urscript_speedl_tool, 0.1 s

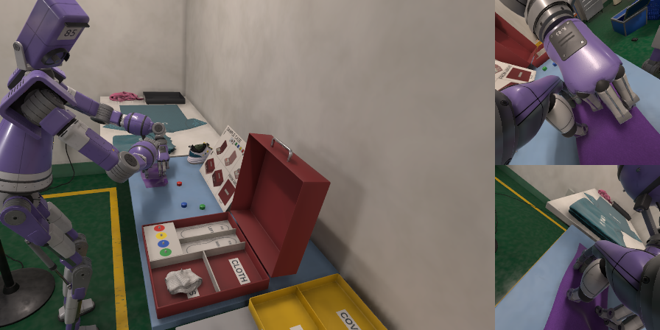R -451 787 1410, 0 100 0, -41 0 91, 44, tips 15 17 124, 23 76 125, 6 76 125, -10 41 66. L -381 787 1441, 0 100 0, -42 0 91, 44, tips 15 -18 124, 24 -76 125, 6 -77 125, -10 -40 66. Base. Camera 806, 4 44 90, 99 -10 0

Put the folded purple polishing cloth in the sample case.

speedl(in_tool([-0.001, 0.000, 0.008, 0.00, 0.00, 0.00]), a=5) # right
rq_move(138) # right
set_thumb([0.000, 0.000, 0.000]) # right
set_index([0.000, 0.000, 0.000]) # right
set_middle([0.000, 0.000, 0.000]) # right
set_ring([0.000, 0.000, 0.000]) # right
speedl(in_tool([0.001, 0.000, 0.004, 0.00, 0.00, 0.00]), a=5) # left
rq_move(138) # left
set_thumb([0.000, 0.000, 0.000]) # left
set_index([0.000, 0.000, 0.000]) # left
set_middle([0.000, 0.000, 0.000]) # left
set_ring([0.000, 0.000, 0.000]) # left
set_base([0.000, 0.000, 0.00])
